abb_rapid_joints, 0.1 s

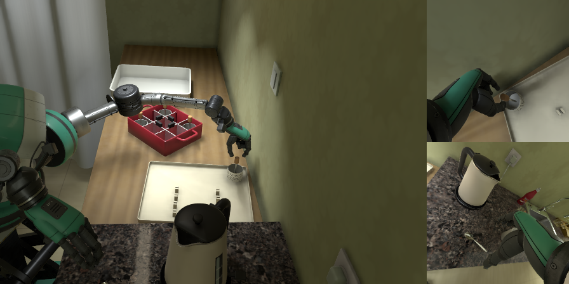R joints 136 59 -67 105 -91 105 -135, 500 -239 310, 0 0 -100, 100 0 0, 96, tips 15 -12 123, 21 106 124, 4 106 125, -13 107 122, -28 104 102. L joints -49 124 74 61 83 -64 27, 706 479 119, 0 0 -100, -94 -35 -1, 18, tips 15 -24 124, 15 -70 126, 7 -43 74, -10 -40 66, -21 -39 59. Torso joints 105. Base. Camera 880 -678 960, -19 80 -56, 96 28 8
T_ROB_R: MoveAbsJ [136.0,58.8,-67.2,105.2,-91.2,105.4,-134.8], vmax, fine, tool0;
T_ROB_R: g_MoveTo 96.0;
T_ROB_R: Set_thumb [14.9,-12.0,123.1];
T_ROB_R: Set_index [21.1,105.7,124.2];
T_ROB_R: Set_middle [3.9,106.3,125.3];
T_ROB_R: Set_ring [-12.5,106.7,121.6];
T_ROB_R: Set_little [-28.2,104.4,102.2];
T_ROB_L: MoveAbsJ [-48.8,123.7,73.6,61.4,83.3,-64.1,27.1], vmax, fine, tool0;
T_ROB_L: g_MoveTo 17.7;
T_ROB_L: Set_thumb [14.6,-23.8,124.4];
T_ROB_L: Set_index [14.9,-69.9,125.5];
T_ROB_L: Set_middle [6.7,-43.2,74.5];
T_ROB_L: Set_ring [-9.7,-40.2,66.0];
T_ROB_L: Set_little [-20.9,-39.4,59.4];
Set_torso [105.0];
Set_base [0.0,0.0,0.0];

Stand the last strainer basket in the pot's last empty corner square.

T_ROB_L: MoveAbsJ [-49.6,122.9,73.1,62.6,83.2,-62.9,28.0], vmax, fine, tool0;
T_ROB_L: g_MoveTo 15.2;
T_ROB_L: Set_thumb [14.6,-26.8,124.4];
T_ROB_L: Set_index [14.9,-66.9,125.5];
T_ROB_L: Set_middle [6.6,-43.2,74.1];
T_ROB_L: Set_little [-21.0,-39.4,59.2];
Set_base [0.1,0.0,0.0];
